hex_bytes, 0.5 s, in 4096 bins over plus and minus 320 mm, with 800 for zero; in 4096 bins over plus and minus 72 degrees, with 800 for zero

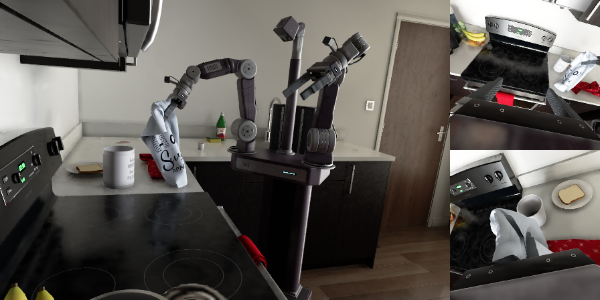R -257 178 1349, -42 77 -47, -51 23 83, 8. L 229 19 1053, -74 64 -21, -27 0 96, 110. Camera 1354, 1 20 98, 100 -7 0

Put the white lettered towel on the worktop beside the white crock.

774A7BA426B377097DF29803801804800800800002
